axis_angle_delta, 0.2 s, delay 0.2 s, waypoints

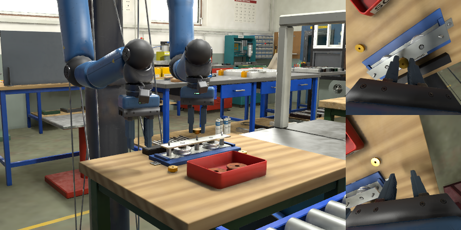R 442 -200 957, -1 0 -100, -23 -97 0, 36. L 413 18 962, 0 0 -100, -69 -72 0, 24. Base. Camera 1235 -698 1191, -78 60 -17, 61 80 0

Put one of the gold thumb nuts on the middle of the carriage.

right rotation: -0.61 -0.49 -0.62 0.2
left position: -0.1 0.1 -0.3; gripper: 1.3
base: 0.0 0.0 0.0
